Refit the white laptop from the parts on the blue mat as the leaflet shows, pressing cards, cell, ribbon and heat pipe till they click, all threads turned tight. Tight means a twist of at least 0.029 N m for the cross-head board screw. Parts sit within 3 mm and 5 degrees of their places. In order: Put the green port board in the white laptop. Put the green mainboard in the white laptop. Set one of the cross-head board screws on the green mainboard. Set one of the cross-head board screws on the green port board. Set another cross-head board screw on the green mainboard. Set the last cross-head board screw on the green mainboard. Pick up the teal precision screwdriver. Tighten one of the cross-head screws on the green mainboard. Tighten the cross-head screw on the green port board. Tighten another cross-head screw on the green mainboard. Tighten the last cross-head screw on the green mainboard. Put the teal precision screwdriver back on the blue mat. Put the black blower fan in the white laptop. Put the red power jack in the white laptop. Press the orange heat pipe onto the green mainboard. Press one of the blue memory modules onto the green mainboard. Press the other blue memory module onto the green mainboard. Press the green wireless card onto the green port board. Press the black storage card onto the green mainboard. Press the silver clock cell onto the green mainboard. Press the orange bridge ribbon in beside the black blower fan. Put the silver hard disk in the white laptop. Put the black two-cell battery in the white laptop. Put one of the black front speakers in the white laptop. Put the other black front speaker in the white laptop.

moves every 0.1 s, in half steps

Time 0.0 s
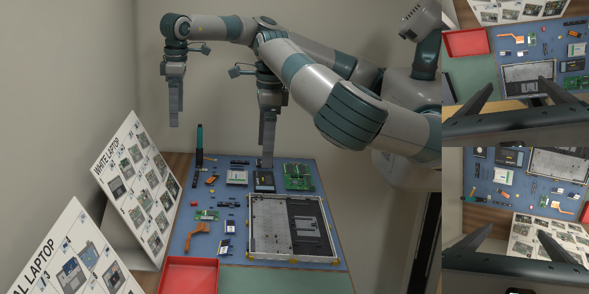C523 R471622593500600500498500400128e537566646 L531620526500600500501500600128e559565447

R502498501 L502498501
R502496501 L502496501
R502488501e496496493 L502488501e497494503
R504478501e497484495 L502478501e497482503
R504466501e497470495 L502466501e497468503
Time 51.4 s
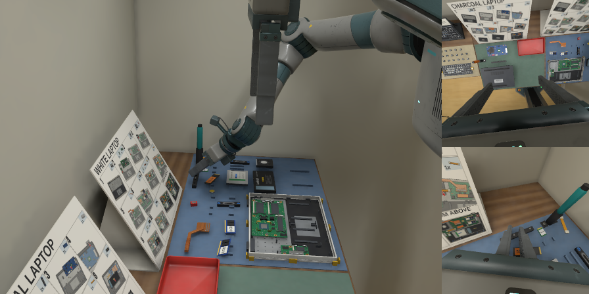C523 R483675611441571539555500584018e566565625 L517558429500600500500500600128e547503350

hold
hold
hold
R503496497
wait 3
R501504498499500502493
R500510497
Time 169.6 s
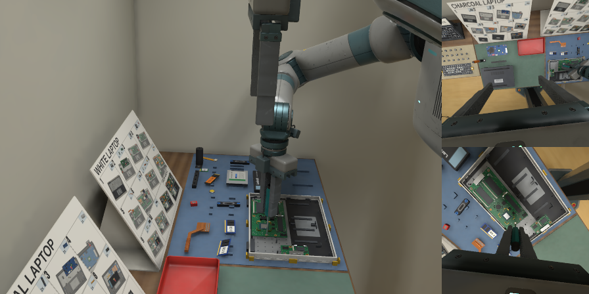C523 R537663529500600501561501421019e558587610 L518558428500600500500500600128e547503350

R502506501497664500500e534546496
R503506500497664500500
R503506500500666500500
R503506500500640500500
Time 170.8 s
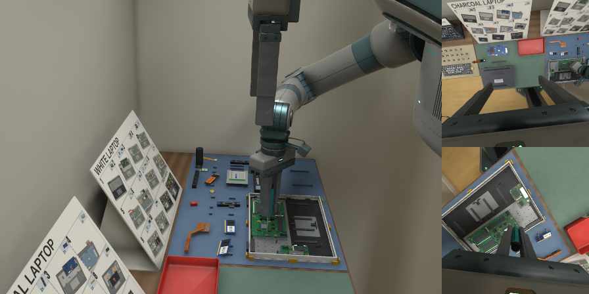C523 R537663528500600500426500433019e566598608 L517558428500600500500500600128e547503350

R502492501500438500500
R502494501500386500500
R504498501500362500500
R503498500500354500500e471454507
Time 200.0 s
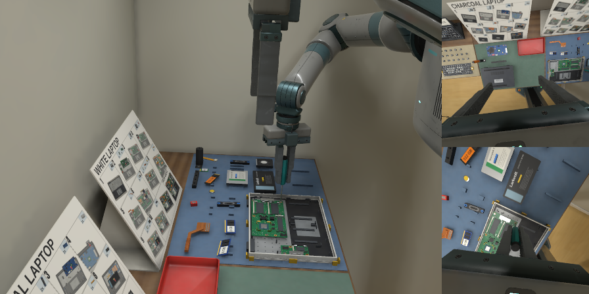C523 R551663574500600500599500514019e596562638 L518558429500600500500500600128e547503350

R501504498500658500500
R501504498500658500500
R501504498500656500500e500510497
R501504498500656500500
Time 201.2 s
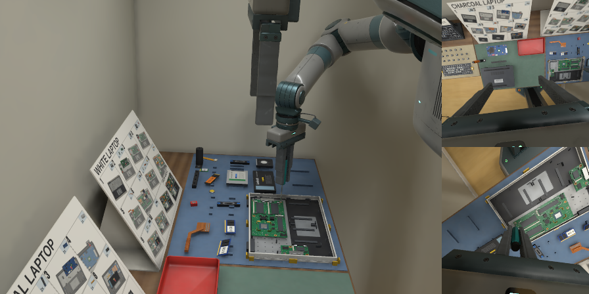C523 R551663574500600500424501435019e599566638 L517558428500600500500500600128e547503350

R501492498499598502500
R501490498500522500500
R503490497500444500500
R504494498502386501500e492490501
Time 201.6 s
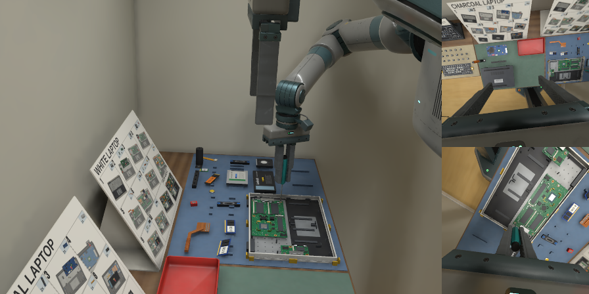C523 R551662574500600500407500463019e599566638 L517558429500600500500500600128e547503350

R504496498502360501500
R503498500500352500500
R501498498500350500500
R501498498500348500500
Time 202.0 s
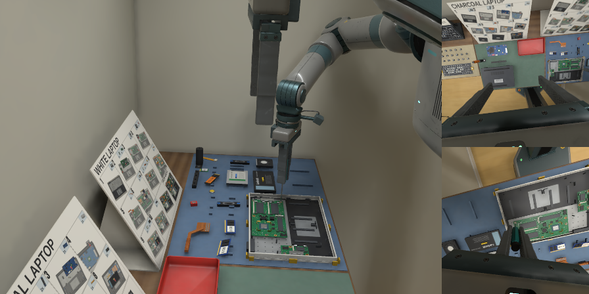C523 R551662574500600500467500406019e599564639 L517558429500600500500500600128e547503350

R501498498500348500500
R501498498500348500500
R503498500500348500500
R503498500502348501500e488490498
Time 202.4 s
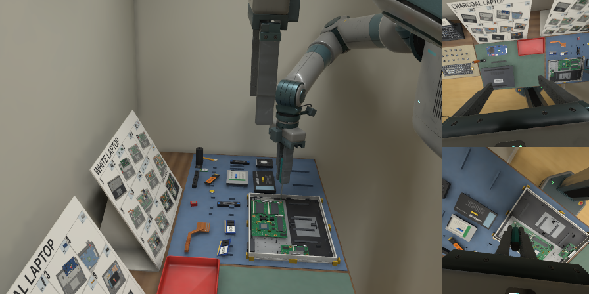C523 R551662574500600500539500408019e598564639 L517558429500600500500500600128e547503350

R503498500502348501500
R501498498502348501500
R501498498500346500500
R501498498500346500500
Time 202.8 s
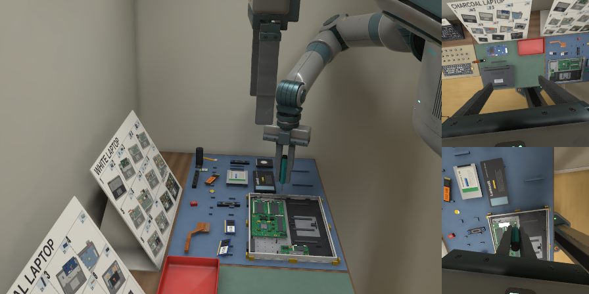C523 R551662574500600500598500478019e597562639 L517558429500600500500500600128e547503350

R501498498500346500500
R501498498500348500500
R501498498500348500500
R501498498500348500500
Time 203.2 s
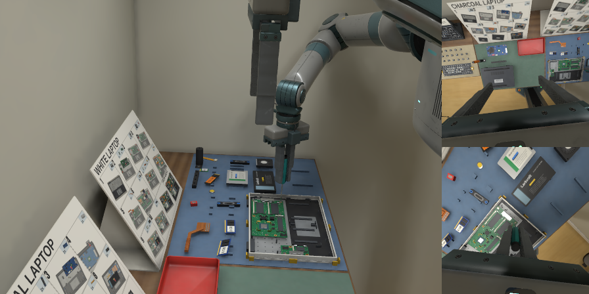C523 R551662574500600500581500559019e596562638 L517558429500600500500500600128e547503350

R501498498500348500500e490492500
R501498498500348500500
R501496498500348500500
R504498498500350500500
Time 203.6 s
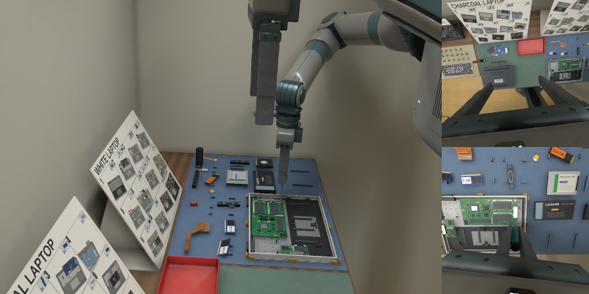C523 R551662574500600500510500600019e595560638 L517558429500600500500500600128e547503350

R504504498500366500500
R501510498499394502500
R501510498500450500500
R501506498500504500500
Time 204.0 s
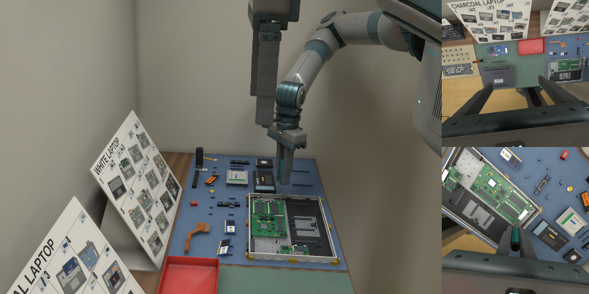C523 R551663574500600500452500588019e594560638 L517558429500600500500500600128e547503350

R501504498500544500500
R501504498499566502500
R501504498499594502500e498502499
R501504498499622502500
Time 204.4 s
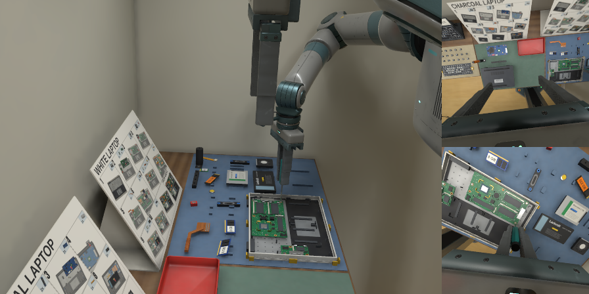C523 R551663574500600500471500596019e595561638 L518558428500600500500500600128e547503350

R501504498500642500500
R501504498500652500500
R501504498500656500500
R501504498499656502500
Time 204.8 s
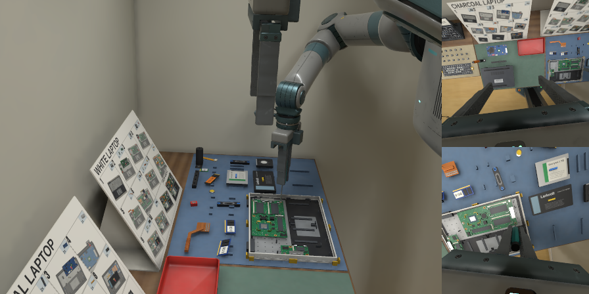C523 R551663574500600500553500585019e595561638 L517558429500600500500500600128e547503350

R501504498499656502500
R501504498499656502500
R501504498500658500500e500506500
R501504498500658500500
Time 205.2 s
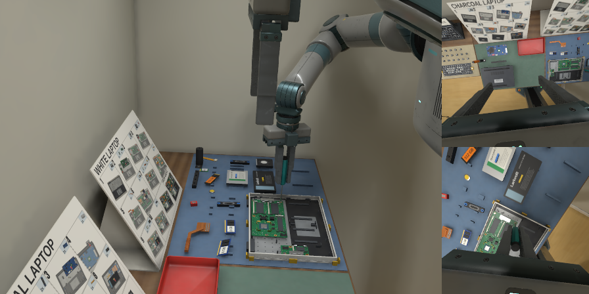C523 R551663574500600500599500516019e597563638 L518558429500600500500500600128e547503350

R501504498500658500500
R501504498500656500500
R501504498499656502500
R501504498499656502500
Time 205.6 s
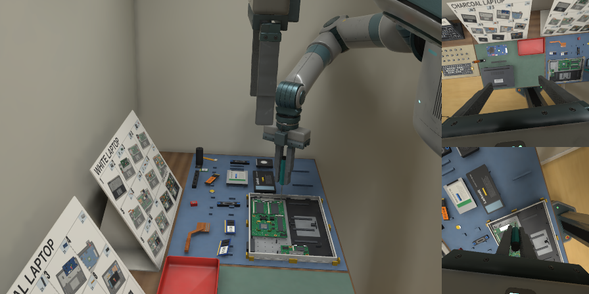C523 R551663574500600500583500444019e597564638 L517558428500600500500500600128e547503350

R501504498499658502500
R501504498500658500500
R501504498500658500500e500510497
R501504498500658500500
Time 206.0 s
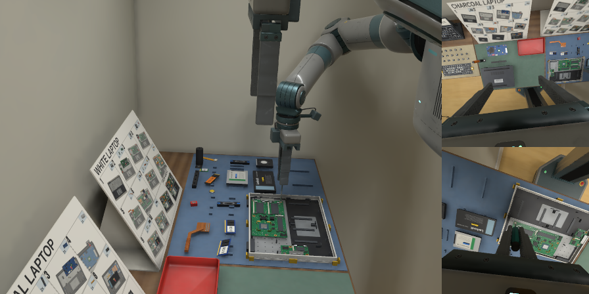C523 R551663574500600500512500401019e598565638 L518558429500600500500500600128e547503350

R501504498499656502500
R501504498499656502500
R501504498499652502500
R501504498500614500500
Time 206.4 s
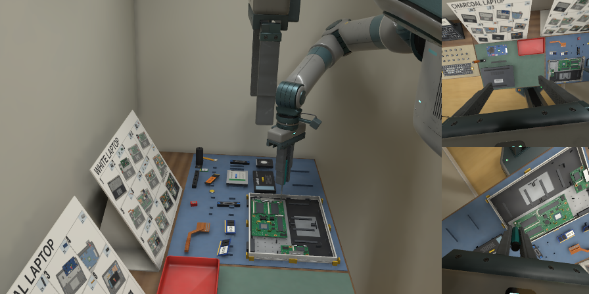C523 R551663574500600500433500425019e599566638 L518558429500600500500500600128e547503350

R501504498500568500500
hold
hold
hold
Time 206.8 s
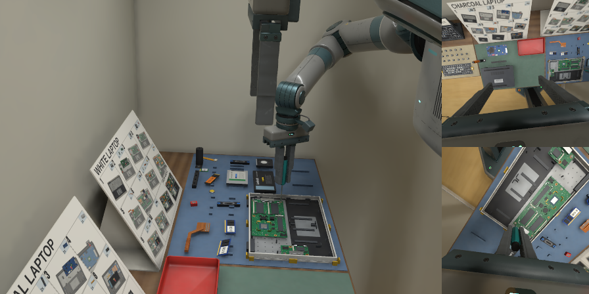C523 R551663574500600500410500456019e599567638 L517558428500600500500500600128e547503350

hold
R501498498499526502500
R501492498499540502500
R501490498500500500500
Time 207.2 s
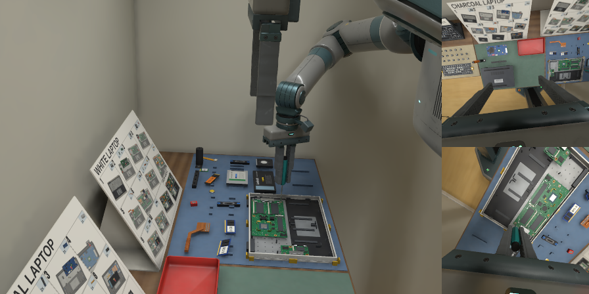C523 R551663574500600500408500462019e600567638 L517558429500600500500500600128e547503350

R503490497500440500500e492490501
R503494497500386500500
R504496498500362500500
R503498500500354500500
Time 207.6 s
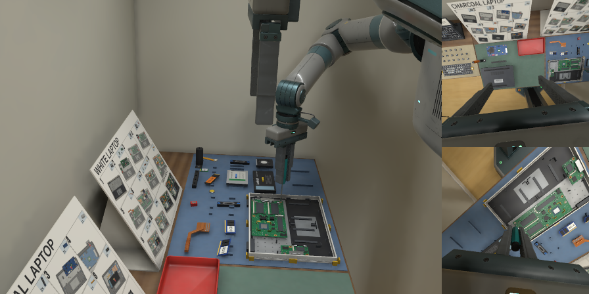C523 R551662574500600500431500428019e599565638 L517558429500600500500500600128e547503350

R503498500500352500500
R501498498500352500500
R501498498502350501500
R501498498502350501500
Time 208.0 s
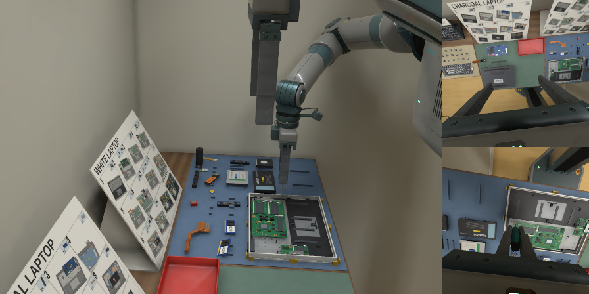C523 R551662574500600500506500400019e598565638 L517558429500600500500500600128e547503350

R501498498500350500500
R503498500500350500500e490490500
R501498498500350500500
R503498500500350500500
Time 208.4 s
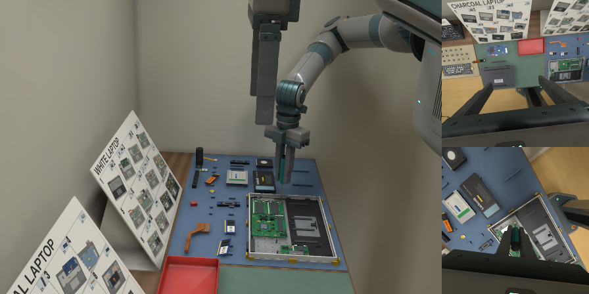C523 R551662574500600500578500437019e597563638 L517558429500600500500500600128e547503350

R503498500500352500500
R501498498500352500500
R501500498500354500500
R501504498500372500500
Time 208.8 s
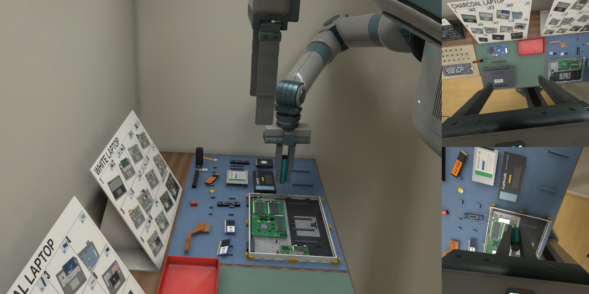C523 R551662574500600500599500514019e597562638 L517558429500600500500500600128e547503350

R501510498500400500500
R501510498499456502500
R501506498499508502500
R501504498499548502500
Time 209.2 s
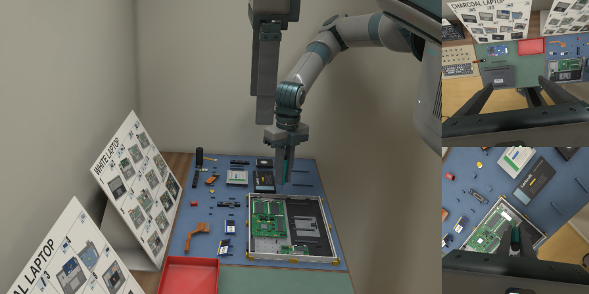C523 R551663574500600500586500550019e596563638 L518558429500600500500500600128e547503350

R501504498500568500500e496502499
R501504498500596500500
R501504498500620500500
R501504498500640500500
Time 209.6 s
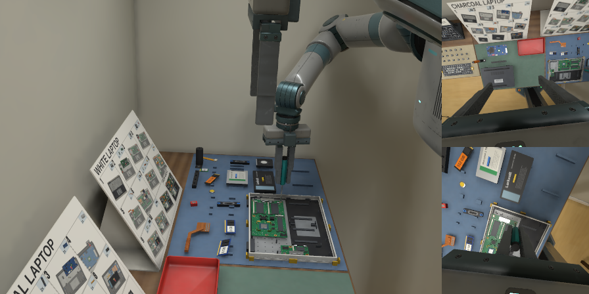C523 R551663574500600500599500513019e596563638 L517558429500600500500500600128e547503350

R501504498499648502500
R501504498499652502500
R501504498499652502500
R501504498500654500500
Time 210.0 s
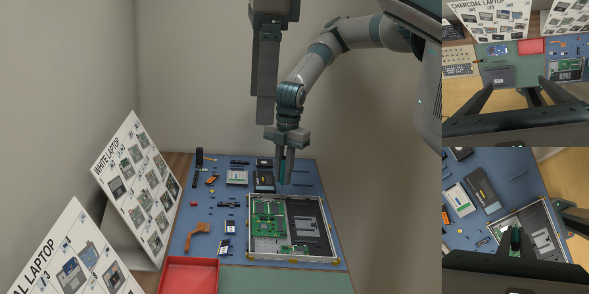C523 R551663574500600500579500438019e598564638 L518558429500600500500500600128e547503350

R501504498500654500500e498506499
R501504498500654500500
R501504498500652500500
R501504498499652502500
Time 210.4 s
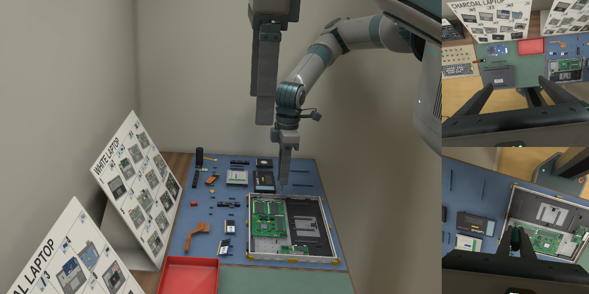C523 R551663574500600500497500400019e598565638 L517558428500600500500500600128e547503350

R501504498499646502500
R501504498499608502500
hold
R501504498500526500500
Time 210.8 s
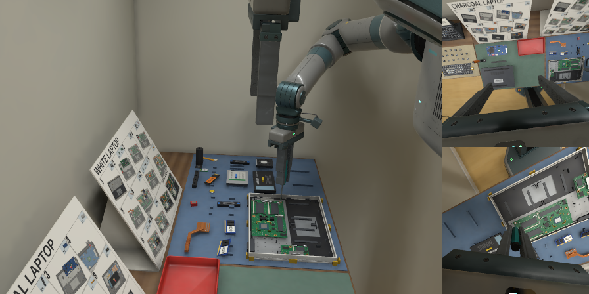C523 R551663574500600500440500420019e599566638 L518558429500600500500500600128e547503350

hold
hold
hold
R501504498499550502500
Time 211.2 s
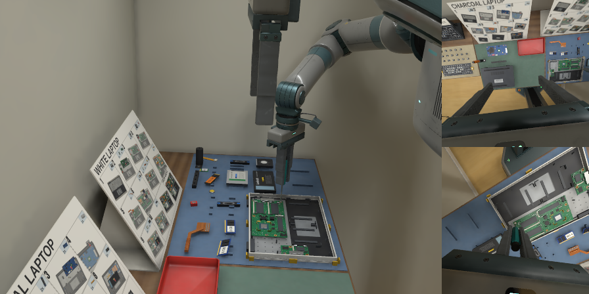C523 R551663574500600500435500424019e599566638 L517558428500600500500500600128e547503350

R501504498499596502500
R501504498499634502500
R501504498500646500500
R501504498500616500500
